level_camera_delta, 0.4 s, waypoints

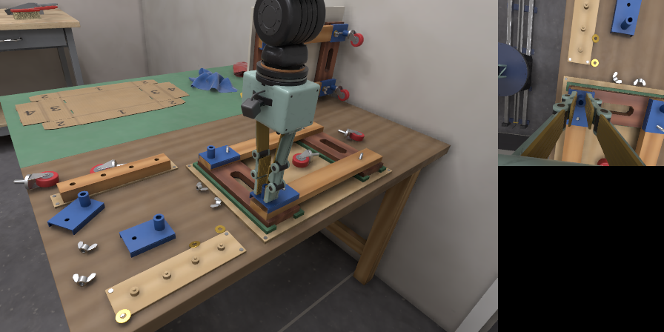R 67 400 539, 0 100 0, -62 0 79, 21. Base. Camera 1297, 4 54 84, 100 -7 0

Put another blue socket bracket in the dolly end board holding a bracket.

R500508500500500500489 B500500500
